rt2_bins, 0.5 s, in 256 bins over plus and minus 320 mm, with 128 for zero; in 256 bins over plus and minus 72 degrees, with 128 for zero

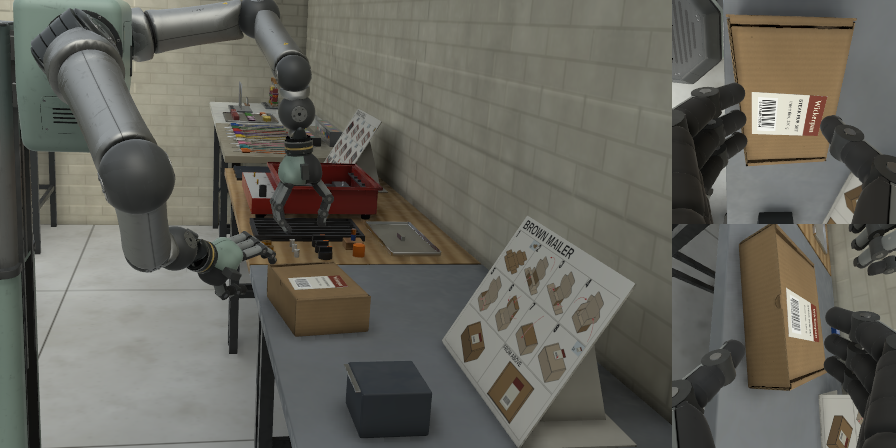R 378 -86 925, 63 67 -39, 50 4 87, 65, tips 0 -42 145, 23 41 147, 0 41 147, -23 41 147. L 497 50 995, 10 1 -99, 99 9 10, 60, tips 0 39 145, 23 -39 147, 0 -39 147, -23 -39 147. Base. Camera 253 -1629 1415, 18 95 -24, 98 -17 5

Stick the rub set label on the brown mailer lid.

0 129 111 148 128 128 128 74 128 125 128 128 131 128 128 131 128 128 131 128 122 167 139 128 128 128 73 128 132 128 128 124 128 128 124 128 128 124 128 128 128 128
